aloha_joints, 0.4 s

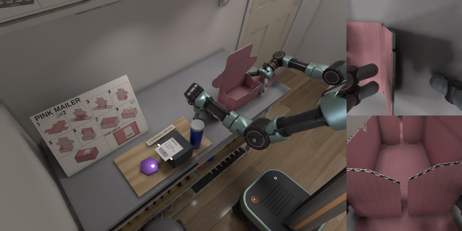R joints 25 8 52 73 -87 -13, 545 -97 36, 4 91 -41, 100 -4 1, 123, tips 0 -70 145, 12 72 147, -12 68 146. L joints 28 16 66 41 -98 -95, 555 262 34, -1 -45 -89, 3 89 -45, 60, tips 0 39 138, 12 -38 139, -12 -38 138. Torso joints 775. Base. Camera 74 888 913, 50 -42 -76, -63 -77 0
[0.490, 0.277, 1.155, 0.717, -1.709, -1.663, 0.48, 0.000, 0.039, 0.138, 0.012, -0.038, 0.139, -0.012, -0.038, 0.138, 0.440, 0.137, 0.911, 1.281, -1.517, -0.223, 0.98, 0.000, -0.070, 0.145, 0.012, 0.072, 0.147, -0.012, 0.068, 0.146, 0.775, 0.000, 0.000, 0.000]

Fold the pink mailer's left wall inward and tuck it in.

[0.470, 0.206, 1.158, 0.777, -1.684, -1.627, 0.47, 0.000, 0.039, 0.138, 0.012, -0.038, 0.139, -0.012, -0.037, 0.139, 0.440, 0.136, 0.907, 1.279, -1.516, -0.224, 0.87, 0.000, -0.065, 0.146, 0.012, 0.073, 0.146, -0.012, 0.063, 0.147, 0.775, 0.000, 0.000, 0.000]
